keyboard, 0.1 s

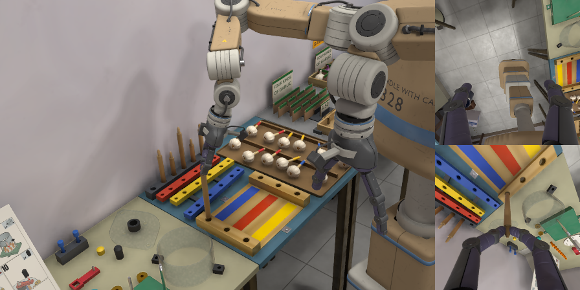R -101 780 1091, -34 94 -3, 6 -1 -100, 3, tips 0 -10 145, 0 10 146. L 178 565 659, 0 100 0, -56 0 83, 126, tips 0 75 146, 0 -74 147. Base. Camera 994, -4 54 84, 100 8 0

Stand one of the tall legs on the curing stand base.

R> f4 x3
